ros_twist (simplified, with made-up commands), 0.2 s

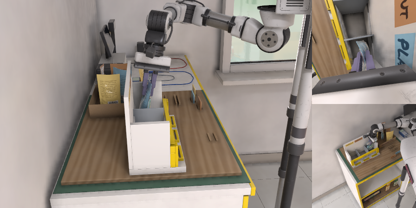R 602 377 147, 11 24 -96, 88 42 21, 12. Base. Camera 231 1289 527, 32 -86 -40, -94 -34 -3

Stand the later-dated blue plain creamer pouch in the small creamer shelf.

twist: {linear: {x: 0.000, y: 0.001, z: -0.052}, angular: {x: 0.03, y: 0.00, z: 0.01}}
gripper: {position: 0.010}
cmd_vel: {linear: {x: 0.000, y: 0.000}, angular: {z: 0.00}}
